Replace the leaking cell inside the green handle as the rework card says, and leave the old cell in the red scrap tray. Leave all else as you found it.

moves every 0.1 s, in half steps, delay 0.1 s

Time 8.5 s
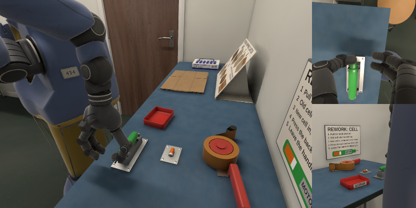C529 R458596339494599484406500534035t500470659i515528660m485528660e394450295

R506500516
R507504519
R506504520510498498500
R506504520523496493500
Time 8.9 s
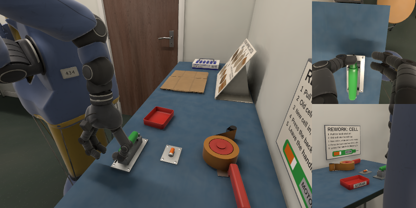C529 R458597340495599484407501536035t500471658i515528660m485528660e397450296

R505504518532494489500
R505502518536494489500e398566436
R506502520536494489500e398570440
R506500520536492489500e402574449
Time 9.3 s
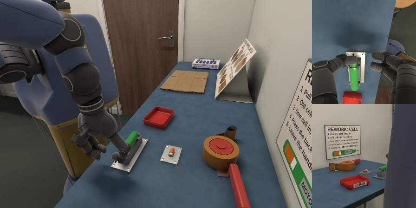C529 R459597341504600508407500537035t500471658i515528660m485528660e377461284

R508498521535492486500e408578456
R506500520535492486500e413598454
R504500515535492488500t500498503e417610456
R502502514536492489500
